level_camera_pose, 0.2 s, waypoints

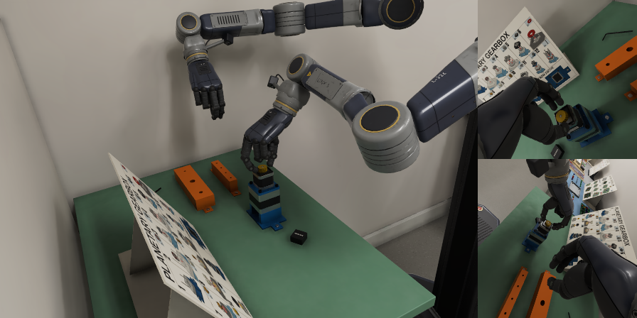R -97 370 967, 0 100 0, 36 0 -93, 14, tips 15 32 124, 23 61 126, 6 61 125, -10 40 66, -22 39 60. L 15 450 806, -3 100 -4, 90 4 44, 30, tips 15 -24 124, 24 -70 125, 6 -69 125, -10 -42 64, -22 -40 58. Base. Camera 607, -4 47 88, 100 9 0
R476593492500600500536500407014t500500500i500500500m500500500r500500500l500500500 L504612451497600496590504544030t500500500i500500500m500500500r500500500l500500500 B500500500

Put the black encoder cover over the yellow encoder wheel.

Lr500501501l500501501
